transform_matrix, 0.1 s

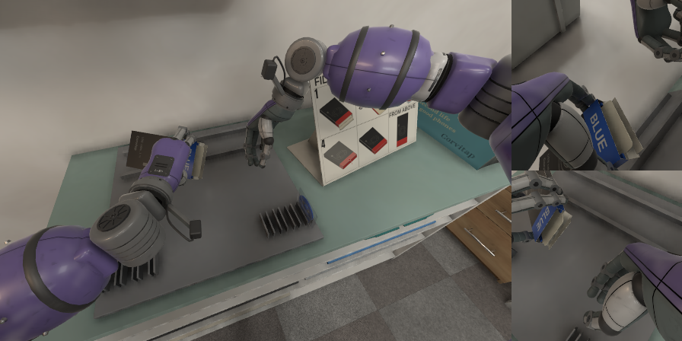R 469 -134 147, -60 30 -74, 80 31 -52, 17, tips 15 30 124, 23 63 125, 6 63 125, -10 40 66. L 527 21 147, 69 -11 -72, -63 40 -67, 84, tips 15 1 124, 23 -98 126, 6 -97 126, -10 -44 56. Base. Head -19 49. Camera 166 -25 489, 62 -21 -76, -32 -95 0
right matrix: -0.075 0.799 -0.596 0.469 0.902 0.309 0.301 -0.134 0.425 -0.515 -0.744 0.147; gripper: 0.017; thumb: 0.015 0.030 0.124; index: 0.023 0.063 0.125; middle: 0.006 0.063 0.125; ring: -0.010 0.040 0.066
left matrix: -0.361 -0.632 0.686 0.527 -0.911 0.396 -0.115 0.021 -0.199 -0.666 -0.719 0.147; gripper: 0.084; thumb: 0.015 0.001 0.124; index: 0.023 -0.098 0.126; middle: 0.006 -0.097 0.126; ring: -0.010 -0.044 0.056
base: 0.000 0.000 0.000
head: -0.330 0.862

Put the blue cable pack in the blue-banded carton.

right matrix: -0.233 0.773 -0.590 0.462 0.860 0.447 0.246 -0.145 0.454 -0.451 -0.769 0.147; index: 0.023 0.062 0.125
left gripper: 0.069; thumb: 0.015 -0.006 0.125; index: 0.023 -0.095 0.127; middle: 0.007 -0.093 0.126
